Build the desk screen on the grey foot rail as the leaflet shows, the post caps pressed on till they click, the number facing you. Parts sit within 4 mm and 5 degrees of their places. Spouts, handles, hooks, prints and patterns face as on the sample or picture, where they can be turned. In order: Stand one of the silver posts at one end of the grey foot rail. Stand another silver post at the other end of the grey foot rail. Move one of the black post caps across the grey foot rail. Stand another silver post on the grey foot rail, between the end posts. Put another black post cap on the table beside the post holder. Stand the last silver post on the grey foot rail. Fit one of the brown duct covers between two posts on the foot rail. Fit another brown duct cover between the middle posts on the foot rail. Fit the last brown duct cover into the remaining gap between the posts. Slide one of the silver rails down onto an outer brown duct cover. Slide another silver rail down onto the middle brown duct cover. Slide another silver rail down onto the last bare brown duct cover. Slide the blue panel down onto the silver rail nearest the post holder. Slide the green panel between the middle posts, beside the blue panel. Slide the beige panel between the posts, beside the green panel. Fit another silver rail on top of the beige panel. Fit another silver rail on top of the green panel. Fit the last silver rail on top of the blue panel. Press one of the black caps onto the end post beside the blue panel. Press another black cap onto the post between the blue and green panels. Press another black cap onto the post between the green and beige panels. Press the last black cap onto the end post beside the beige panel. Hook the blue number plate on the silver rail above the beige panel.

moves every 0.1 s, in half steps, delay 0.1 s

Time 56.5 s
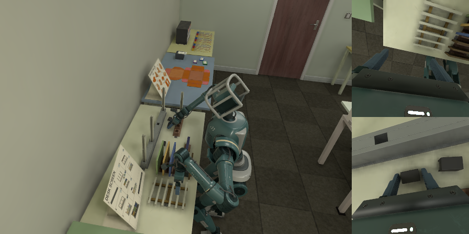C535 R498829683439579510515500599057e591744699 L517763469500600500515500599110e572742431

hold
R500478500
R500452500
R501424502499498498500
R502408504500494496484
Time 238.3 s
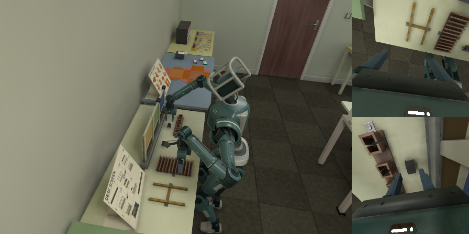C535 R500816682500600500401500515045e563732710 L519746491500600500516500599110e575724451

R500504500
hold
hold
R500516500
R499534498
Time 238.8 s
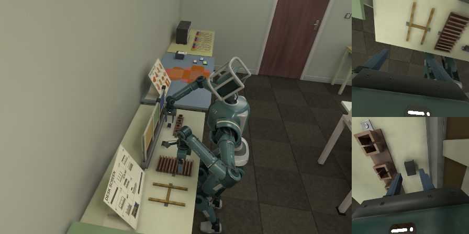C535 R500818682499600500401499515045e563732710 L519746491500600500516500599110e575724451

R499544498
R500546500
R500538500
R500526500
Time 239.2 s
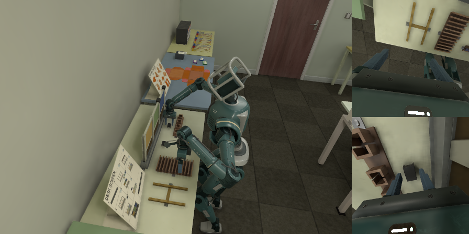C535 R500826682500600500401499515045e561736708 L519746491500600500516500599110e575724451

R500512500
hold
hold
R500500500500500500460
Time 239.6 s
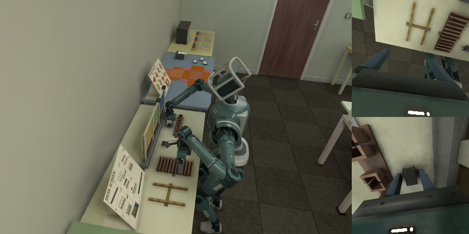C535 R500830682499600500401499515045e560738707 L519746491500600500516500599110e575724451

R500500500500500500460
R500500500500500500460
R500500500500500500466
hold
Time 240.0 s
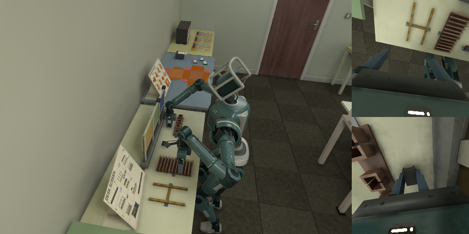C535 R500830682499600500401499515029e560738707 L519746491500600500516500599110e575724451

hold
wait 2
R500480500
R500456500
R500428500
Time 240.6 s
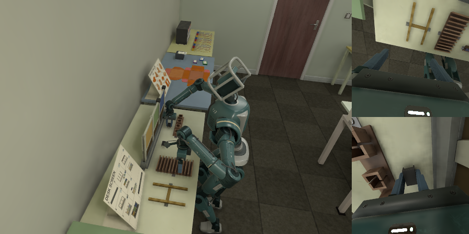C535 R500827682499600500401499515028e561737708 L519746491500600500516500599110e575724451

R500412500
R500400500
R502398499e518458514
R500398500e511458508
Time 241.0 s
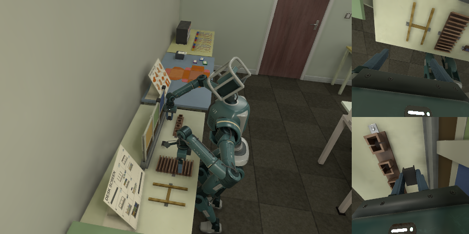C535 R500807682499600500401499515028e565730711 L519746491500600500516500599110e575724451

R498398496
R495398489
R490402478
R481406465
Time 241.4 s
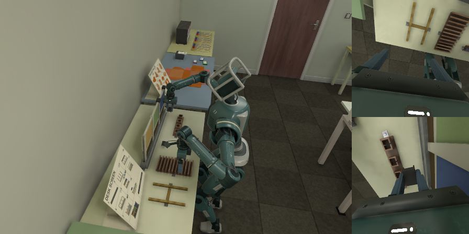C535 R499785681499600500401499515028e567722712 L519746491500600500516500599110e574724451

R475414452
R468424442
R462436431e443466461
R458448422e440466454
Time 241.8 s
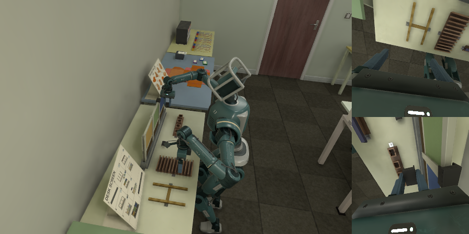C535 R493767669499600500401499515028e560716708 L519746491500600500516500599110e574724451

R458456418
R456464414
R453472412
R452476410
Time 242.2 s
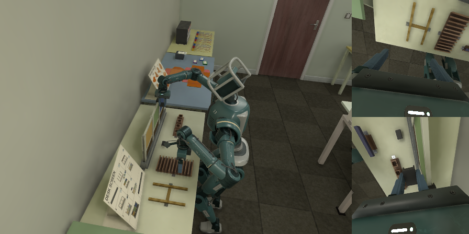C535 R484758651500600500401500515028e546709697 L519746491500600500516500599110e574724451

R452480410
R453484412501502502500
R456490417
R463498427
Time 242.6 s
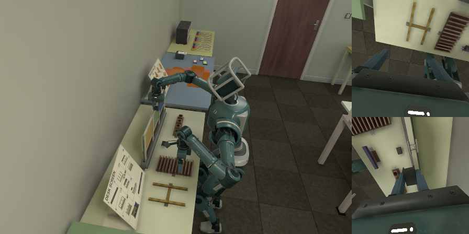C535 R473753632500600500401500516028e534707680 L519746491500600500516501599110e574724451

R469506440498500501500
R479514461
R489518481
R496514495
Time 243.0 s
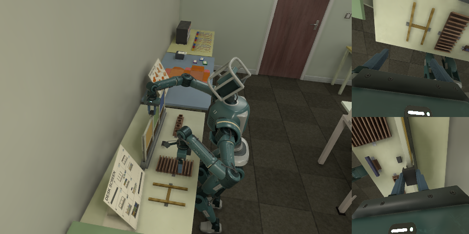C535 R468755621500600500401500516028e527708666 L519746491500600500516500599110e574724451

hold
R500500500
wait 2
R502504499
R501508497
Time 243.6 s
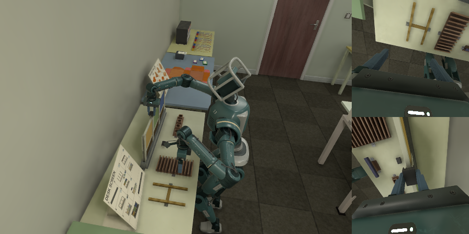C535 R467756620499600500401499516028e527708665 L519746491500600500516500599110e574724451

R499510498
R500512500
R501512502
R501512502
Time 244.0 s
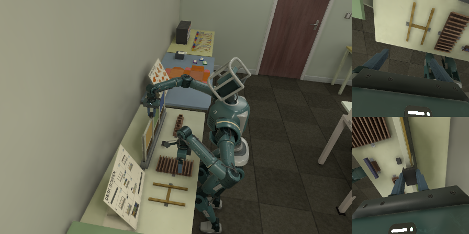C535 R467759620499600500401499516028e527709666 L519746491500600500516500599110e574724451

R500512500
R500512500
R500510500
R500510500
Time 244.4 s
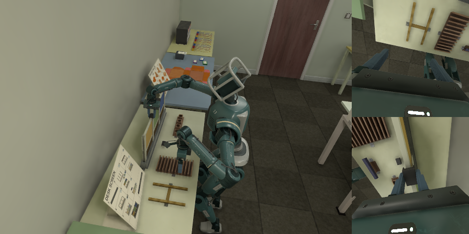C535 R467761620499600500401499516028e527711666 L519746491500600500516500599110e574724451

R500514500
R500520500
R500524500
R501530502
